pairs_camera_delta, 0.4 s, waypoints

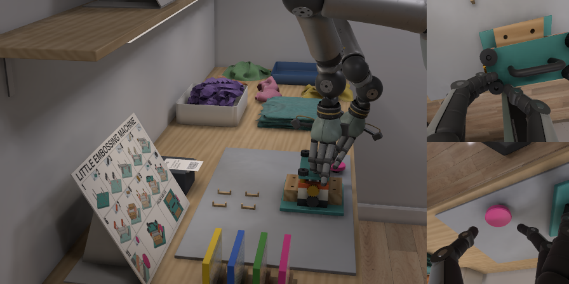R 383 37 1871, -29 82 49, -47 32 -82, 70, tips 0 -45 145, 23 103 129, 0 43 147, -23 101 131. L 294 71 1601, 0 94 35, 45 -31 83, 24, tips 0 19 144, 23 -9 144, 0 -23 147, -23 -84 142. Base. Camera 765, -1 -94 -35

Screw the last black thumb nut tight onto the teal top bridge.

R: position x=+1 y=+0 z=+0 grip=+1 thumb thumb_x=+0 thumb_y=+0 thumb_z=+0 index index_x=+0 index_y=-1 index_z=+0 middle middle_x=+0 middle_y=+1 middle_z=+0 ring ring_x=+0 ring_y=+2 ring_z=-2 | L: position x=-1 y=-1 z=+0 rotation rx=+0.2 ry=-29.8 rz=-11.1 grip=+4 thumb thumb_x=+0 thumb_y=+3 thumb_z=+0 index index_x=+0 index_y=-3 index_z=+0 middle middle_x=+0 middle_y=-3 middle_z=+0 ring ring_x=+0 ring_y=-3 ring_z=-2 | base forward=+1 left=+1 turn_left=+0.0
